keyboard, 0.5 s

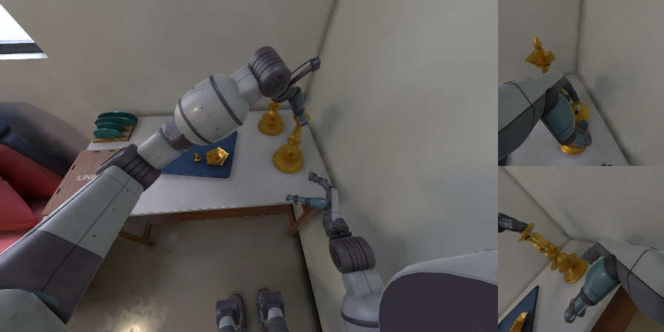R 201 559 290, -66 35 66, 73 8 68, 119, tips 21 -14 152, 30 130 154, 6 130 155. L 196 391 480, 54 82 -19, -9 -17 -98, 30, tips 25 -23 135, 25 -91 135, 9 -56 79. Camera 649, 0 82 57, 100 0 0

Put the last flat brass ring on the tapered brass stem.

L> f17 s1 x15
